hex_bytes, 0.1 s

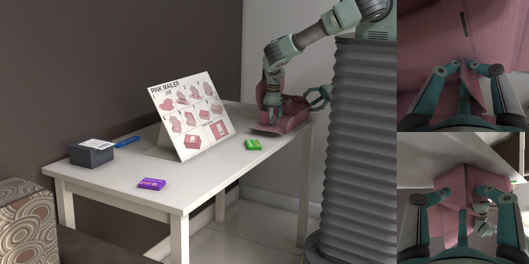R 531 543 2177, -86 48 -20, -7 -50 -86, 56, tips 0 -34 147, 33 18 146, -32 17 146. L 338 597 2049, -1 100 1, -29 0 -96, 1, tips 0 15 145, 5 2 145, -5 2 145. Base. Camera 1373, 0 30 95, 100 0 0

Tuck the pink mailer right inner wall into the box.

7F480A7FF7EF8567E1AEE8008008007EF7F78008117F4800800800800800800800EEC800800800800800800800800800800800800
